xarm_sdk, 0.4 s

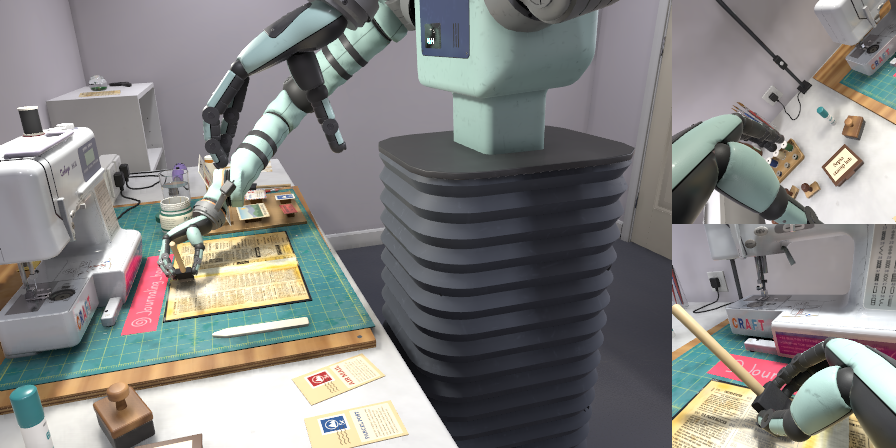R 549 -44 35, 0 77 -64, 100 0 0, 21, tips 13 20 104, 18 53 105, 4 53 105. L 402 391 329, 0 0 -100, -100 0 0, 81, tips 13 10 103, 18 -89 104, 3 -89 105. Base. Camera 446 818 416, -19 -92 -35, -97 22 -4
right.set_servo_cartesian([548.5, -44.3, 35.3, 180.0, -50.3, 90.0])
right.set_gripper_position(219)
right.move_thumb(13.1, 19.8, 104.5)
right.move_index(18.1, 52.9, 105.3)
right.move_middle(3.9, 53.4, 105.3)
left.set_servo_cartesian([402.3, 391.0, 329.3, 179.8, -0.1, -90.0])
left.set_gripper_position(850)
left.move_thumb(12.7, 10.3, 103.3)
left.move_index(17.8, -89.0, 104.3)
left.move_middle(3.4, -89.5, 105.3)
base.move(0.0, 0.0, 0.0)

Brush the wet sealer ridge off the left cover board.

right.set_servo_cartesian([549.2, -1.8, 29.4, 180.0, -50.1, 90.0])
right.set_gripper_position(63)
right.move_thumb(15.0, 38.8, 99.4)
right.move_index(17.2, 39.4, 100.4)
right.move_middle(3.2, 48.2, 102.7)
left.set_servo_cartesian([401.9, 391.4, 329.3, 179.8, -0.1, -90.0])
base.move(0.2, 0.2, 0.0)
